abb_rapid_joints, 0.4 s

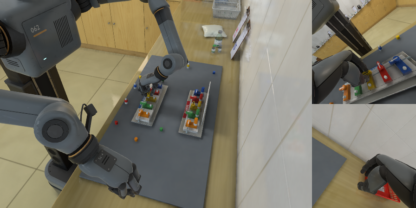R joints 99 94 -112 114 72 -38 49, 611 -352 251, 1 1 -100, 100 3 1, 28, tips 17 24 123, 25 68 125, 6 69 124, -13 40 67. L joints 90 52 -123 84 -40 73 35, 435 165 76, -1 0 -100, 97 23 -1, 8, tips 16 -33 124, 24 -57 125, 6 -59 124, -14 -43 56. Torso joints 699. Base. Camera 786 -546 755, -29 66 -69, 92 40 0
T_ROB_R: MoveAbsJ [99.0,94.3,-111.6,113.7,72.1,-37.8,49.1], vmax, fine, tool0;
T_ROB_R: g_MoveTo 27.6;
T_ROB_R: Set_thumb [16.7,24.5,123.3];
T_ROB_R: Set_index [25.5,68.4,125.1];
T_ROB_R: Set_middle [5.6,68.7,124.5];
T_ROB_R: Set_ring [-13.1,40.2,66.5];
T_ROB_L: MoveAbsJ [90.3,51.8,-123.4,83.7,-39.8,73.5,35.2], vmax, fine, tool0;
T_ROB_L: g_MoveTo 8.3;
T_ROB_L: Set_thumb [16.4,-32.9,123.8];
T_ROB_L: Set_index [24.4,-56.9,124.6];
T_ROB_L: Set_middle [5.6,-58.6,124.4];
T_ROB_L: Set_ring [-13.6,-43.0,56.3];
Set_torso [698.9];
Set_base [0.0,0.0,0.0];

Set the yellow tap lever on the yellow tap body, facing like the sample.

T_ROB_R: g_MoveTo 27.7;
T_ROB_R: Set_thumb [16.6,24.5,123.2];
T_ROB_R: Set_index [25.4,68.5,125.0];
T_ROB_R: Set_middle [5.6,68.8,124.4];
T_ROB_R: Set_ring [-13.3,39.8,66.3];
T_ROB_L: MoveAbsJ [89.1,51.2,-123.3,82.9,-39.8,72.7,34.8], vmax, fine, tool0;
T_ROB_L: g_MoveTo 0.0;
T_ROB_L: Set_thumb [17.2,-41.4,121.0];
T_ROB_L: Set_index [24.4,-51.4,122.9];
T_ROB_L: Set_middle [5.6,-54.5,122.4];
T_ROB_L: Set_ring [-13.5,-43.1,56.2];
